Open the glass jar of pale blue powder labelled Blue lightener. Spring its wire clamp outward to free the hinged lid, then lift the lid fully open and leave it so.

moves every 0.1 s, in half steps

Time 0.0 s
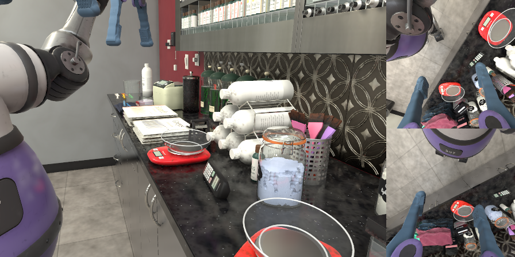C515 R460489334500600500542500591100e416448269 L467498408500600500542500591100e428460476

L500500500500500500497
L513502497498494499500e512502502
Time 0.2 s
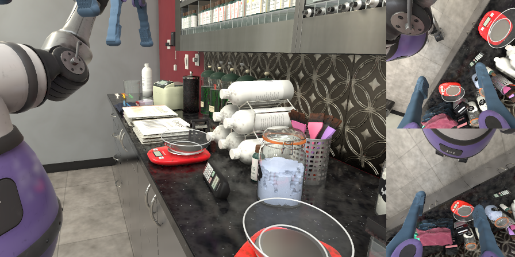C515 R460489334500600500542500591100e416448269 L468498408500600500542500591097e428460476

L532506493497482497493e528502500
L553510489494470498500e531496494
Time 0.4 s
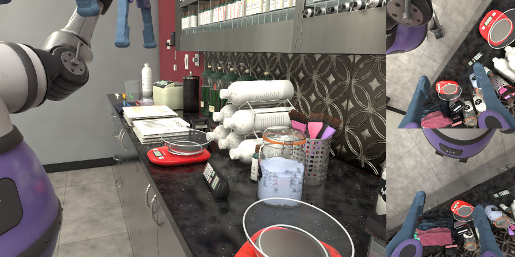C515 R460489334500600500542500591100e416448269 L472499407501600498534501594092e431460476

L571512486493460496493
L589516483491450492500e537486484
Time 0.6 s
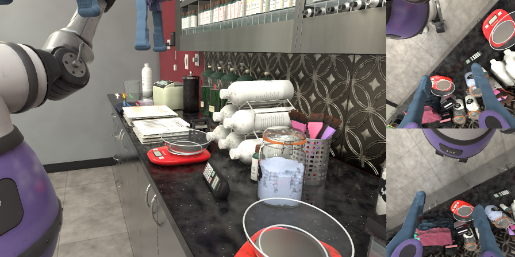C515 R460489334500600500542500591100e416448269 L481500405503600496517504598085e434458474

L603520478489440491493e549488481
L614524477489436488500e556488476
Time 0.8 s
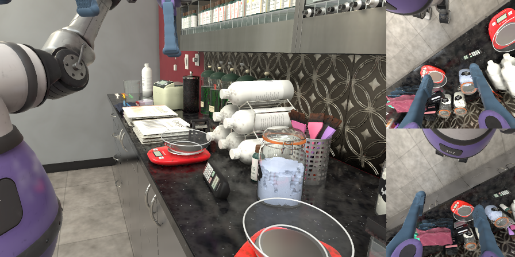C515 R460489334500600500542500591100e416448269 L493502403508599493494508600078e439457472

L617528477490434487493e557488472
L614530477491434485500e559490469
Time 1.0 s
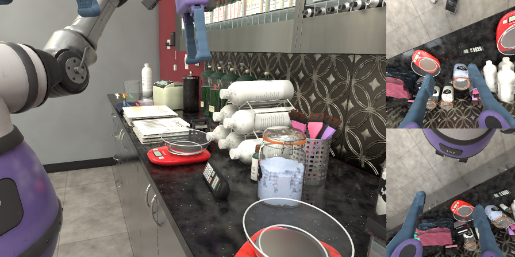C515 R460489334500600500542500591100e416448269 L506506401514599492470512595071e446455468

L613534479493434484493e565494465
L612538480496434483500e573504464
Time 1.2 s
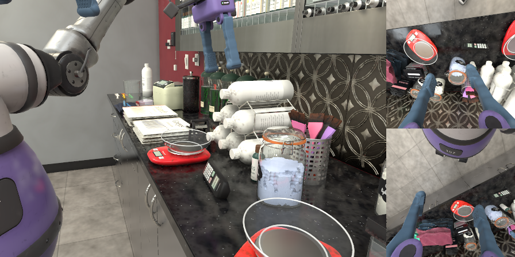C515 R460489334500600500542500591100e416448269 L518510399521598495448515584064e453454464

L609544481497434482495e578508458
L606552481500434482500e582514454
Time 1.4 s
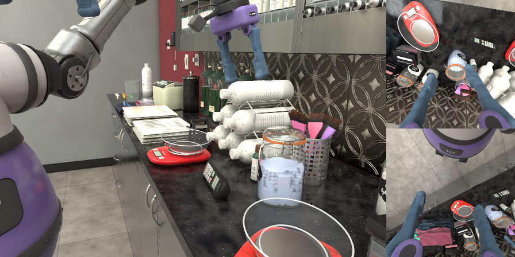C515 R460489334500600500542500591100e416448269 L530515397527596501430519568059e462455459

L601560482501434483500e587524450
L585566485501438483500e580530449
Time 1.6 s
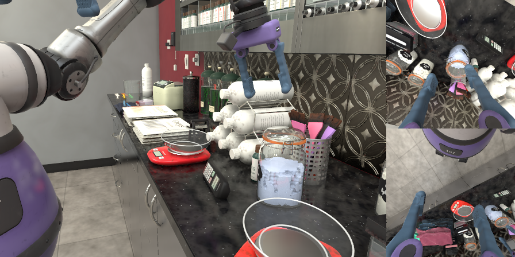C515 R460489334500600500542500591100e416448269 L540522395531595509416523549059e472458454

L569568489503446484500e569532453
L548564492503454487500e559536463
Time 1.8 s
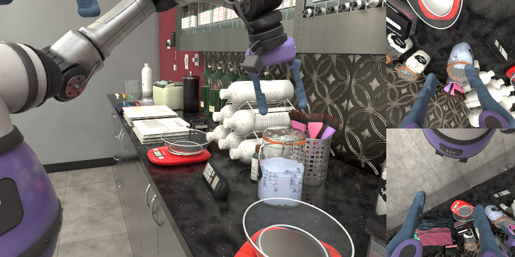C515 R460489334500600500542500591100e416448269 L547529394533593517409527532059e480461448

L529558496503462490500e549538475
L515546497504472493500e538536485
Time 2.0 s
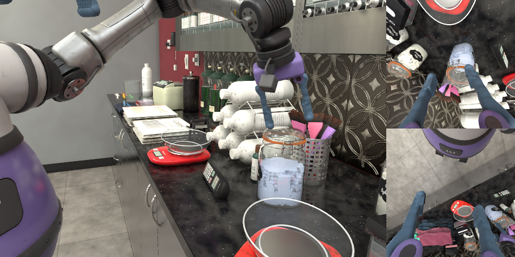C515 R460489334500600500542500591100e416448269 L550536394533591523407529520059e485465445

L506536499502480494500e525524489
L502522501501486496500e511512493
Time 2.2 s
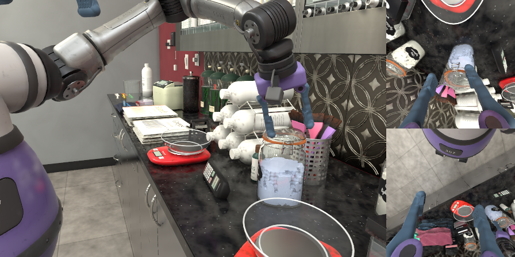C515 R460489334500600500542500591100e416448269 L550539394533591526406531514059e488468444

L500508500e503504497
hold
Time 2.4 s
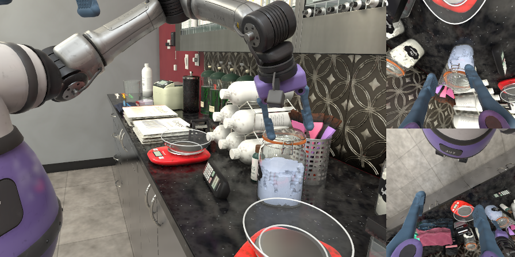C515 R460489334500600500542500591100e416449269 L550539394533590527406531513059e489469443

hold
L506510502507500501460
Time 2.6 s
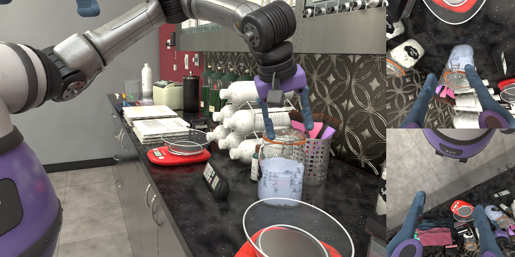C515 R460489334500600500542500591100e416449269 L550540394534590527406531513059e489469443

L512522505514496499460e519510474
L512530505515496497460e523520478
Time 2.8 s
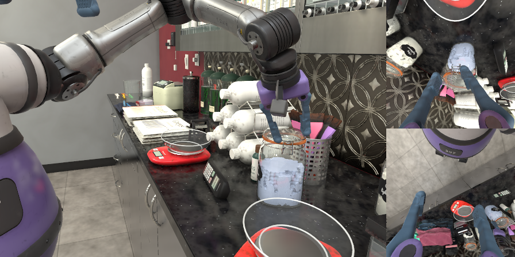C515 R460489334500600500542500591100e416449269 L552543394534588533406531513027e491470441

L507532504513498497460e521518481
L503526503507498498500
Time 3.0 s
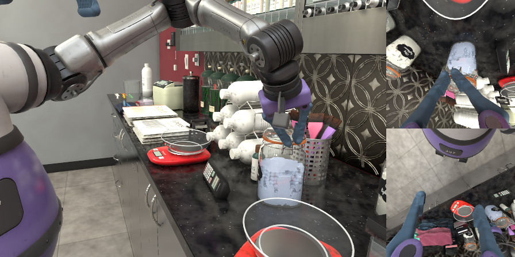C515 R460489334500600500542500591100e416448269 L552546395534586537406531514000e493472439

L500520500
L500516500
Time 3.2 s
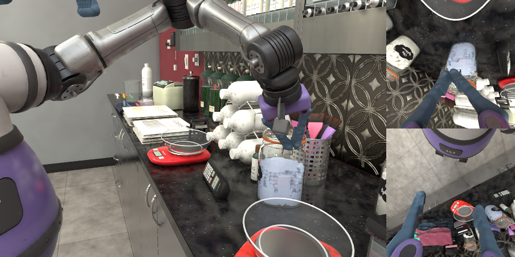C515 R460489334500600500542500591100e416448269 L552548394534586538406531514000e494472438

L500514500
L500518503
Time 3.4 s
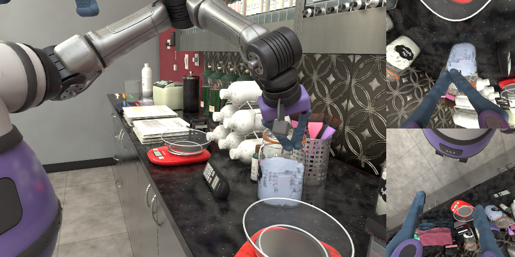C515 R460489334500600500542500591100e417448269 L552548394535586538406532514000e494472437

L500526503
L500532503500500503500
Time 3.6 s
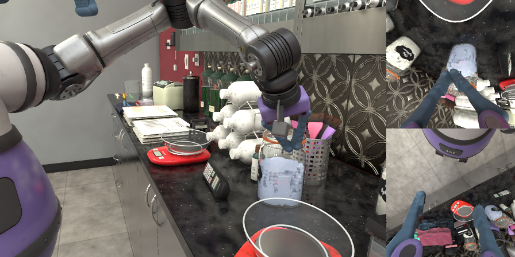C515 R460489334500600500542500591100e417448269 L552549393535586537406532514000e494472437

L502538507
L503540515
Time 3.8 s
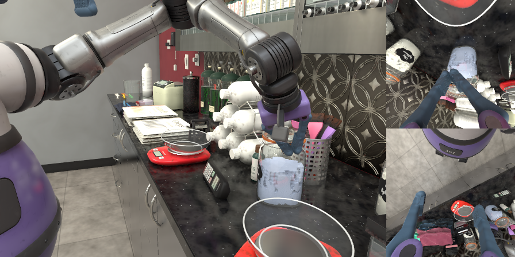C515 R460489333500600500542500591100e417448269 L552551393535586538406532515000e495473436

L502540520
L503534515
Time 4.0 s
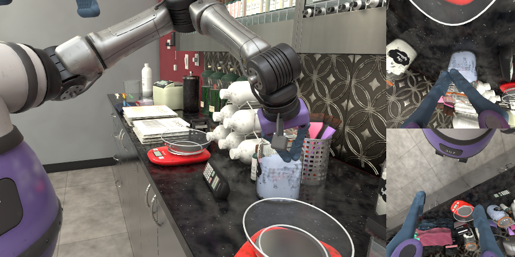C515 R461489334500600500542500591100e417448269 L553555395534586538406531514000e495474436

L500520503
L499516502
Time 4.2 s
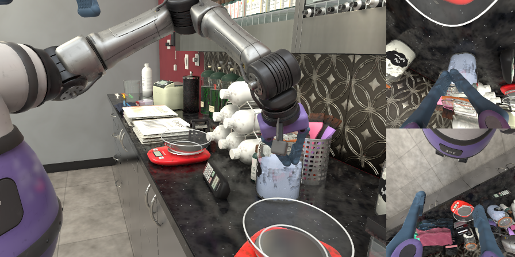C515 R460489334500600500542500591100e417448269 L552557395534586538406531514000e496475436

L498516499500500500540
L500510490499500502540
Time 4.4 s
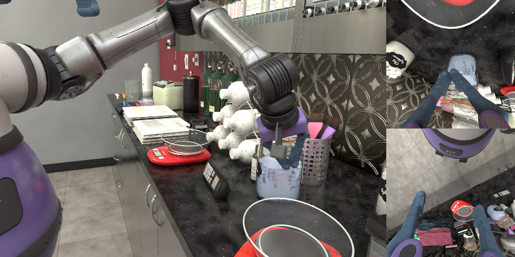C515 R460489334500600500542500591100e416448269 L552559395534586538406531514001e496476436

L498500480500500500540
L497484479500500500540
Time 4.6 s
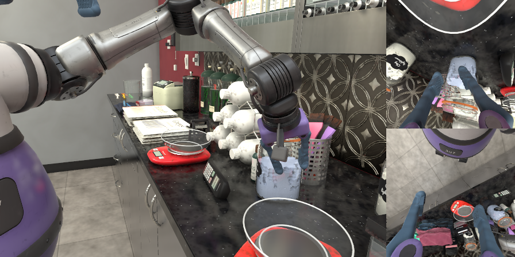C515 R460489334500600500542500591100e416448269 L552558392534586538406531514047e497476434

L497472487
L499460514e487490525
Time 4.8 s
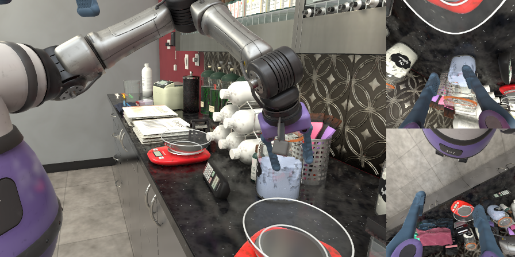C515 R460489334500600500542500591100e417448269 L552555392534586538406531514049e496474433

L496456536e479492545
L497470529
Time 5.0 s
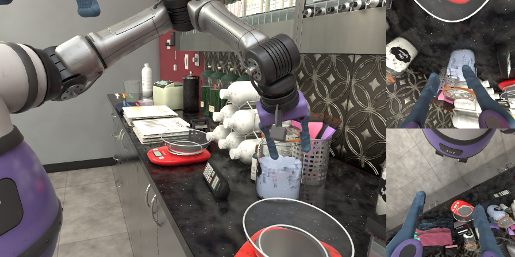C515 R460489334500600500542500591100e417448269 L551550396534586537406531514049e494473438

hold
hold
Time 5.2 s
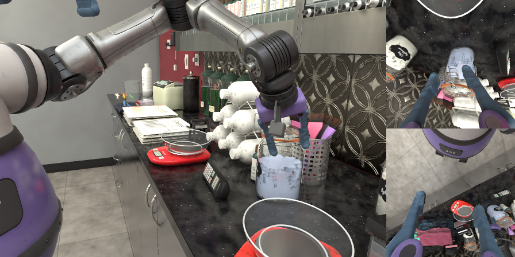C515 R460489334500600500542500591100e416449269 L551549396534586538406531514049e493473439

hold
L502516510500496500497
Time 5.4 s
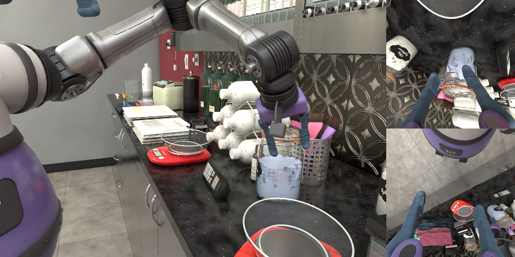C515 R460489334500600500542500591100e416449269 L552550396533586538406531514049e493473439

L504528517500494500500
L506530515500494500500
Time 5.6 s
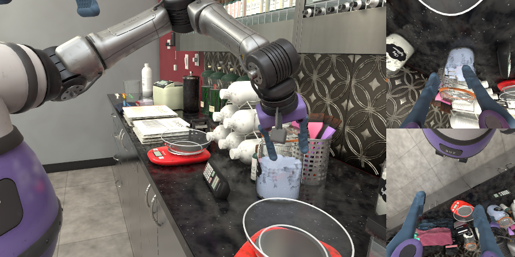C515 R460489334500600500542500591100e416449269 L552553399532586539405530511046e494474439

L504522511
L502510507500498500500
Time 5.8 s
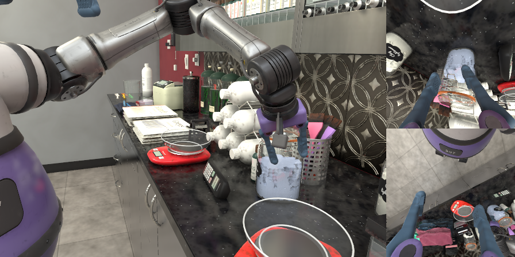C515 R460489334500600500542500591100e416449269 L552555400532586539405530510046e495475439

hold
hold
L500502500500500500460
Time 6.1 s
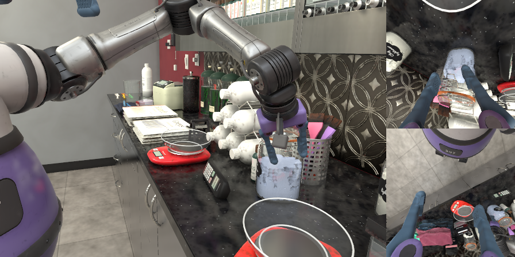C515 R460489334500600500542500591100e416449269 L552555400532586539405530510046e495476439

L500502500500500500460
L500500500500500500460
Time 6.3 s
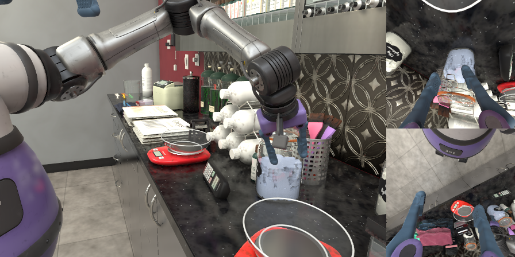C515 R460489334500600500542500591100e416449269 L553556400532586539405530510045e495476439

hold
L500500500500500500473
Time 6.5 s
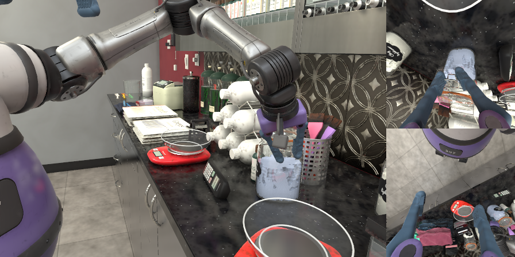C515 R460489334500600500542500591100e416449269 L553556400532586539405530510021e495476439

hold
hold
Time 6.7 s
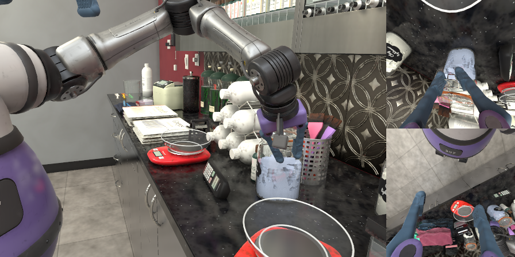C515 R460489334500600500542500591100e416449269 L553556400532586539405530510020e495476439

L500496497
L498492493
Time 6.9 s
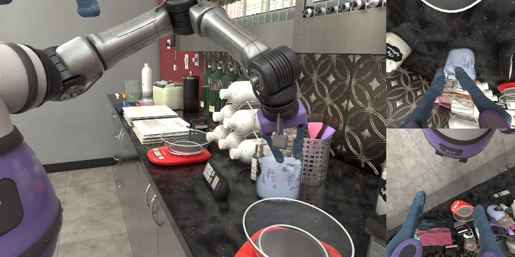C515 R460489334500600500542500591100e416449269 L553556400531587539405530510020e495476439

L498490483
L497488472
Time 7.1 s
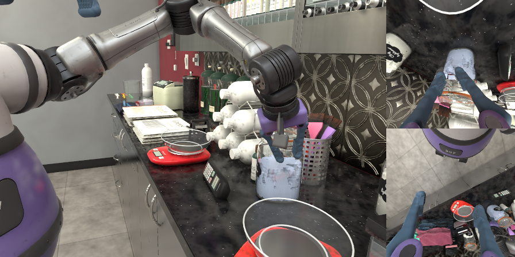C515 R461489334500600500542500591100e416449269 L552555399531587539405529510020e495475438

L496492463
L496496463
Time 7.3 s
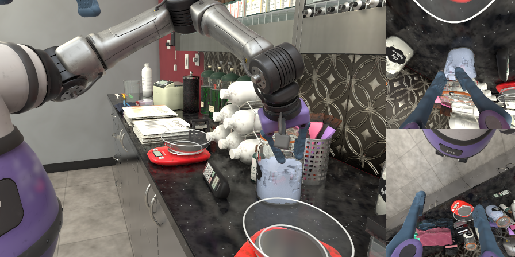C515 R460489334500600500542500591100e416449269 L552555395531587539405529510020e496475435

L497500466
L497506472
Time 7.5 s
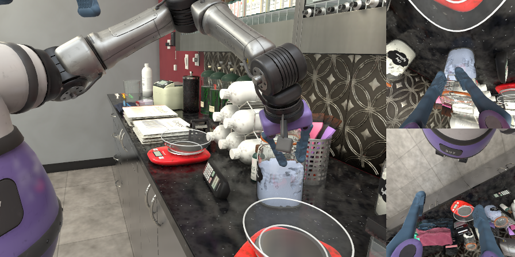C515 R461489334500600500542500591100e416449269 L552555391531587539405529510020e497474432

L498510480
L498514490500498497530
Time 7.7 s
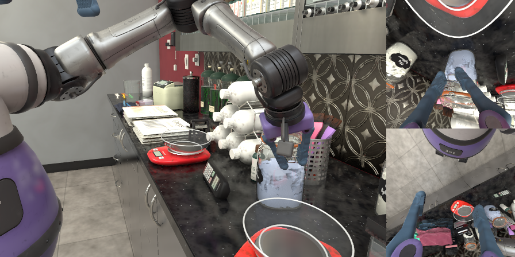C515 R460489334500600500542500591100e416449269 L551555389531586539405530510019e497474430

L498512496
hold
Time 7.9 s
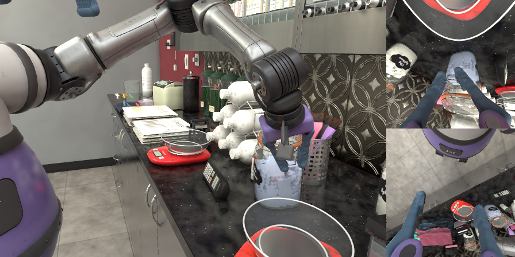C515 R460489334500600500542500591100e416449269 L551556388532586540405530510020e498475429

L500504503498500499500
hold
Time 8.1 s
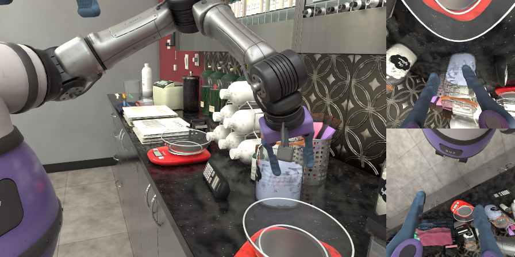C515 R460489334500600500542500591100e416449269 L551557388532586539405531510050e498475429

hold
L500498500
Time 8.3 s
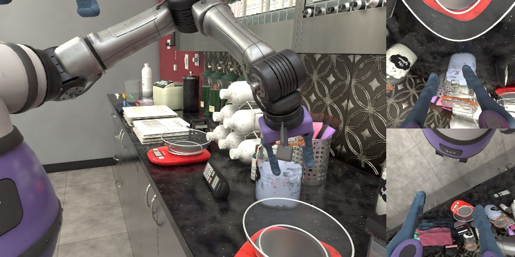C515 R460489334500600500542500591100e416449269 L551557389532586539405531510050e497475430

L499486494
L499472489
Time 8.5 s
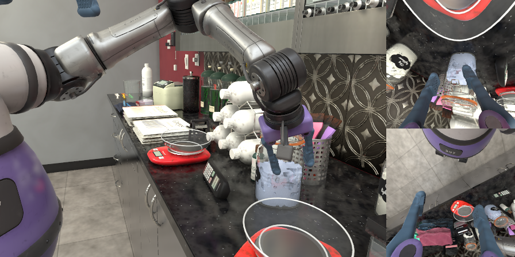C515 R460489334500600500542500591100e416449269 L551556388532586539405531509050e497474429

L499466486e497494500
L499468489e501502506
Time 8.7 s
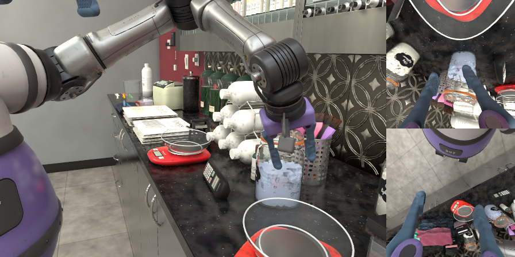C515 R460489334500600500542500591100e416449269 L551552386532586539405531510050e497473429

L501482496e502504504
hold
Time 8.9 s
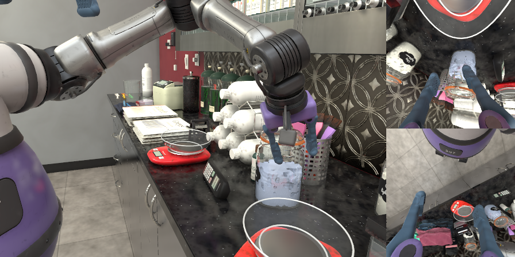C515 R460489334500600500542500591100e416448269 L551549386532586539405531509050e497474430

hold
L498500499
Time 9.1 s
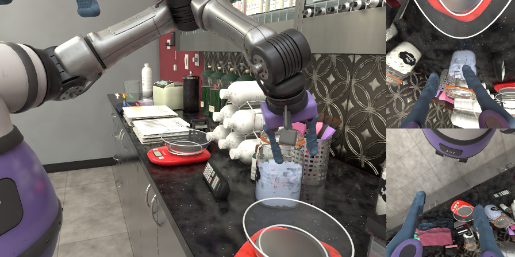C515 R460489334500600500542500591100e417448269 L551549386532586539405531509050e497474430

hold
hold
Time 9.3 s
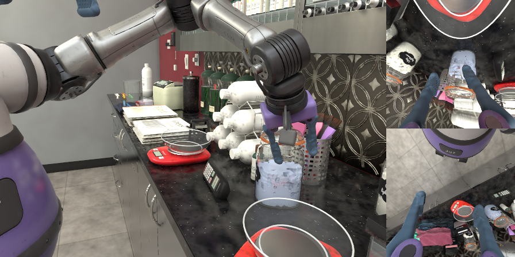C515 R460489334500600500542500591100e417448269 L551549386532586539405531509050e497474430

L498492506493504489500
L494484511486510476467
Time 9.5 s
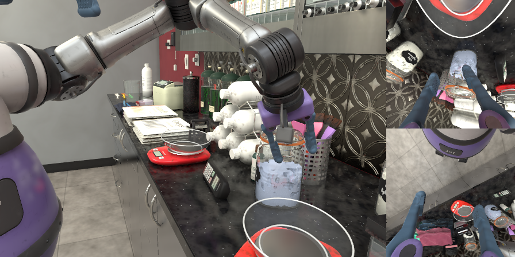C515 R461489334500600500542500591100e417448269 L551548386538585535408537510050e496473432

L486482517480516465500
L481484523477518458500
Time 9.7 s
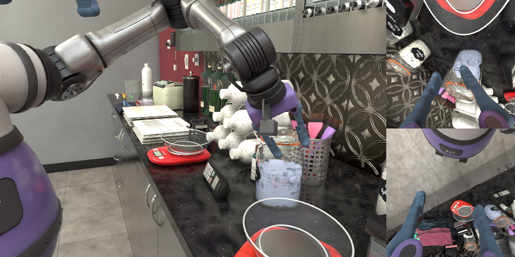C515 R460489334500600500542500591100e417448269 L549546389552581526415551513028e492472441

L478486526474518456500e458528608
L478490526474520456500e457552612
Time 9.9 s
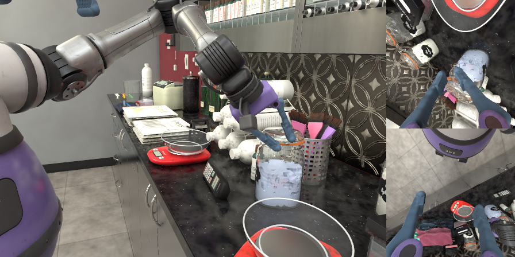C515 R460489334500600500542500591100e417448269 L546545392567573514426566513017e488475452

L483494524474520456500
L488496521474518456500
